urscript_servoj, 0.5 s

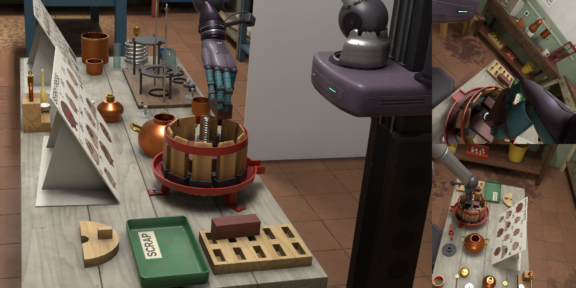R joints 53 36 42 116 16 47 -125, 397 -6 237, 7 -1 -100, -12 99 -2, 54, tips 15 2 124, 19 32 78, 3 110 126, -13 114 119, -29 107 101. Torso joints 772. Base. Camera 832 1543 799, -25 -89 -39, -97 24 6
servoj([0.9200, 0.6302, 0.7290, 2.0312, 0.2744, 0.8227, -2.1799])
rq_move(111)
set_thumb([0.015, 0.002, 0.124])
set_index([0.019, 0.032, 0.078])
set_middle([0.003, 0.110, 0.126])
set_ring([-0.013, 0.114, 0.119])
set_little([-0.029, 0.107, 0.101])
set_torso([0.772])
set_base([0.000, 0.000, 0.0000])

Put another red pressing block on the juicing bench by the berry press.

servoj([0.6870, 0.7812, 0.6963, 1.7590, 0.1610, 0.9461, -2.1006])
rq_move(150)
set_thumb([0.014, 0.030, 0.122])
set_index([0.019, 0.032, 0.079])
set_middle([0.004, 0.084, 0.127])
set_little([-0.030, 0.108, 0.100])
set_base([0.000, 0.000, -0.0001])
